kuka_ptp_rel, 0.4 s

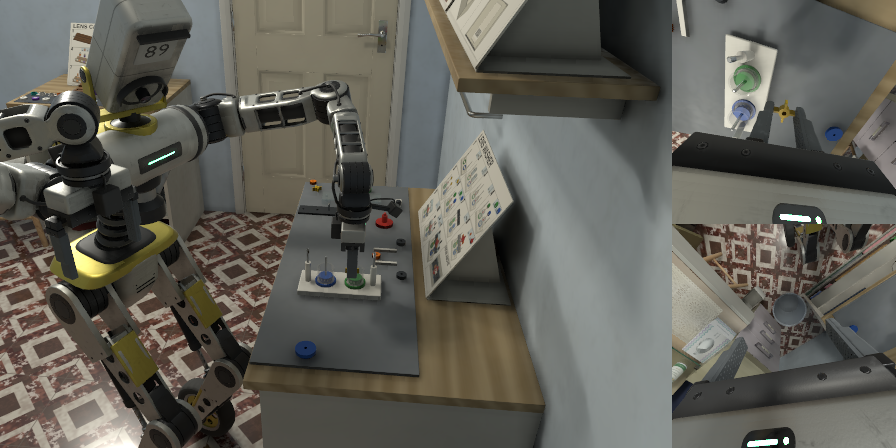R joints -3 115 36 124 -50 100 -133, 278 -292 1079, 0 0 -100, 0 100 0, 110. L joints 103 29 -110 89 -78 76 82, 490 130 876, 1 0 -100, 44 -90 1, 29. Torso joints 336. Base. Camera 922 -746 1539, -41 76 -50, 87 49 2

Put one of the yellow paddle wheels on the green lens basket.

R: PTP_REL {A1 -0.03, A2 -0.07, A3 -0.05, A4 -0.04, A5 -0.08, A6 0.02, A7 -0.07}
L: PTP_REL {A1 1.96, A2 10.80, A3 -0.82, A4 7.83, A5 -1.63, A6 1.08, A7 -4.54}
L: GRIP(20.6)
